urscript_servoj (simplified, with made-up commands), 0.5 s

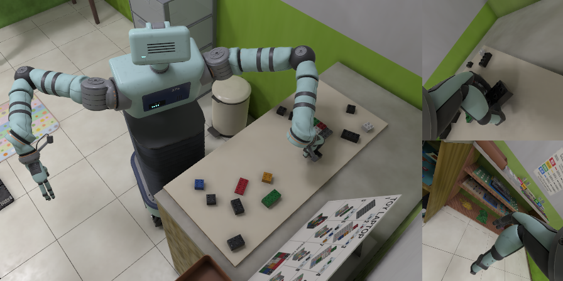R joints -56 50 66 134 107 -63 11, 264 -498 823, 0 0 -100, 100 0 0, 81, tips 13 -10 103, 18 89 104, 3 90 105. L joints 115 82 -104 99 -143 127 -85, 538 420 855, 0 0 -100, 22 -98 0, 17, tips 14 -19 90, 14 -59 91, 5 -38 53. Torso joints 112. Base. Camera 1049 -216 1892, -55 24 -80, 41 91 0
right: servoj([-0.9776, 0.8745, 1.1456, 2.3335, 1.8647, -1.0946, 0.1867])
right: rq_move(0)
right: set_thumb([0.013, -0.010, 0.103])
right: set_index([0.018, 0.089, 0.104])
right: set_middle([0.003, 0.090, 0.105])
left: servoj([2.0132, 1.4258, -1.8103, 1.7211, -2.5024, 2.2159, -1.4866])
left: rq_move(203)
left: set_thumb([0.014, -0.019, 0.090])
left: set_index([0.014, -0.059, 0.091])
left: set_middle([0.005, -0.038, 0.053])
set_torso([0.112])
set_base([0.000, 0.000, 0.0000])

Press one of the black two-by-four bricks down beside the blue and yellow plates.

left: servoj([2.0856, 1.6231, -1.8157, 1.9222, -2.5663, 2.0503, -1.7268])
left: rq_move(250)
left: set_thumb([0.014, -0.024, 0.089])
left: set_index([0.015, -0.053, 0.089])
